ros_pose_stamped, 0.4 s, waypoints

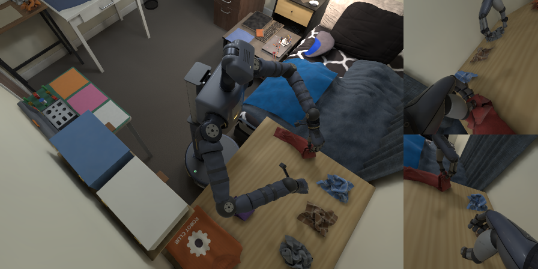R 565 -154 113, 0 0 -100, 75 66 0, 45, tips 15 17 125, 21 77 126, 4 77 125, -13 78 122, -28 79 109. L 586 134 70, 15 -15 -98, -69 69 -21, 0, tips 17 -45 121, 21 -61 126, 4 -57 125, -13 -52 122, -28 -54 109. Base. Camera 280 -610 1310, -24 37 -90, 87 49 -3
right_pose: {position: {x: 0.5652, y: -0.1544, z: 0.1131}, orientation: {x: -0.414, y: -0.910, z: 0.000, w: 0.000}}
right_gripper: {position: 0.0454}
right_thumb: {thumb_x: 0.0149, thumb_y: 0.0167, thumb_z: 0.1246}
right_index: {index_x: 0.0210, index_y: 0.0770, index_z: 0.1258}
right_middle: {middle_x: 0.0041, middle_y: 0.0771, middle_z: 0.1250}
right_ring: {ring_x: -0.0129, ring_y: 0.0775, ring_z: 0.1220}
right_little: {little_x: -0.0279, little_y: 0.0790, little_z: 0.1089}
left_pose: {position: {x: 0.5863, y: 0.1337, z: 0.0701}, orientation: {x: -0.380, y: 0.919, z: -0.100, w: 0.042}}
left_gripper: {position: 0.0000}
left_thumb: {thumb_x: 0.0171, thumb_y: -0.0448, thumb_z: 0.1214}
left_index: {index_x: 0.0215, index_y: -0.0607, index_z: 0.1261}
left_middle: {middle_x: 0.0040, middle_y: -0.0572, middle_z: 0.1250}
left_ring: {ring_x: -0.0129, ring_y: -0.0520, ring_z: 0.1219}
left_little: {little_x: -0.0280, little_y: -0.0545, little_z: 0.1092}
base: {forward: 0.0000, left: 0.0000, turn_left: 0.000}

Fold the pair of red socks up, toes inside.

right_pose: {position: {x: 0.5653, y: -0.1547, z: 0.1130}, orientation: {x: -0.414, y: -0.910, z: 0.000, w: 0.000}}
right_gripper: {position: 0.0456}
right_thumb: {thumb_x: 0.0152, thumb_y: 0.0159, thumb_z: 0.1246}
right_index: {index_x: 0.0214, index_y: 0.0778, index_z: 0.1251}
right_middle: {middle_x: 0.0038, middle_y: 0.0770, middle_z: 0.1252}
right_ring: {ring_x: -0.0128, ring_y: 0.0777, ring_z: 0.1221}
left_pose: {position: {x: 0.5579, y: 0.1574, z: 0.0591}, orientation: {x: -0.419, y: 0.895, z: -0.137, w: 0.065}}
left_thumb: {thumb_x: 0.0192, thumb_y: -0.0687, thumb_z: 0.1085}
left_index: {index_x: 0.0200, index_y: -0.0403, index_z: 0.1176}
left_middle: {middle_x: 0.0049, middle_y: -0.0488, middle_z: 0.1207}
left_ring: {ring_x: -0.0129, ring_y: -0.0519, ring_z: 0.1219}
left_little: {little_x: -0.0279, little_y: -0.0545, little_z: 0.1093}
